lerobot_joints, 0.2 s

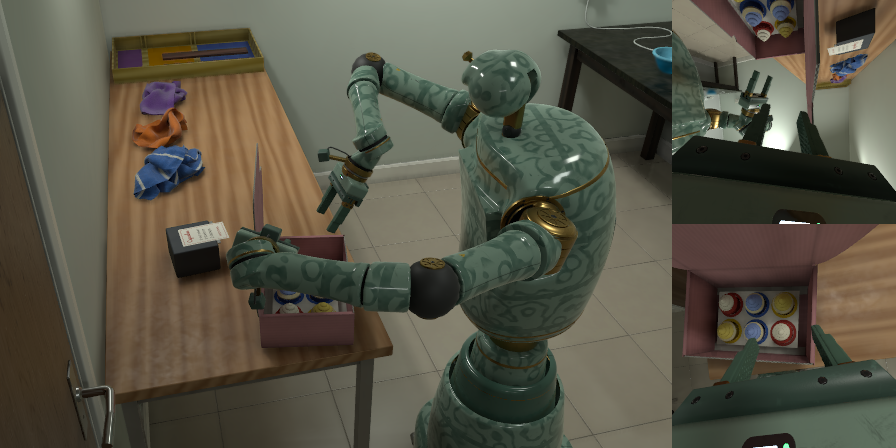R joints 117 36 -104 131 -139 88 60, 460 -94 176, 49 13 -86, 24 -97 -1, 74. L joints 113 42 -106 66 -40 92 49, 576 165 296, -14 -90 -41, 93 -26 26, 39. Torso joints 278. Base. Camera 530 1281 1083, -5 -83 -56, -100 6 1
{"right_j1.pos": 116.9, "right_j2.pos": 36.5, "right_j3.pos": -103.7, "right_j4.pos": 131.1, "right_j5.pos": -138.5, "right_j6.pos": 88.0, "right_j7.pos": 60.2, "right_grip.pos": 67, "left_j1.pos": 113.3, "left_j2.pos": 42.5, "left_j3.pos": -106.1, "left_j4.pos": 65.7, "left_j5.pos": -39.9, "left_j6.pos": 92.4, "left_j7.pos": 49.1, "left_grip.pos": 35, "t1.pos": 278.4, "forward.pos": 0.0, "left.pos": 0.0, "turn_left.pos": 0.0}

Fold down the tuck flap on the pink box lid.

{"right_j1.pos": 116.9, "right_j2.pos": 36.5, "right_j3.pos": -103.7, "right_j4.pos": 131.1, "right_j5.pos": -138.5, "right_j6.pos": 88.0, "right_j7.pos": 60.3, "right_grip.pos": 67, "left_j1.pos": 113.6, "left_j2.pos": 42.6, "left_j3.pos": -105.6, "left_j4.pos": 63.4, "left_j5.pos": -34.4, "left_j6.pos": 88.4, "left_j7.pos": 61.7, "left_grip.pos": 35, "t1.pos": 278.4, "forward.pos": 0.1, "left.pos": 0.0, "turn_left.pos": 0.0}
